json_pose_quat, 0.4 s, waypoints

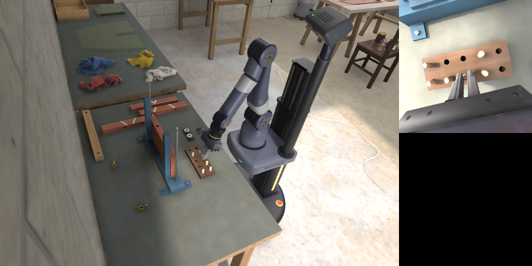R 369 32 803, 35 3 -94, 9 -100 1, 11. Base. Camera 841 846 1789, -35 -66 -67, -91 41 7
{"arm": {"position": [0.369, 0.032, 0.803], "rotation": [0.005, -0.983, -0.045, -0.177], "gripper": 0.011}, "base": [0.000, 0.000, 0.000]}

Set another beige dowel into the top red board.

{"arm": {"position": [0.460, 0.041, 0.926], "rotation": [0.006, -0.983, -0.045, -0.180], "gripper": 0.000}}
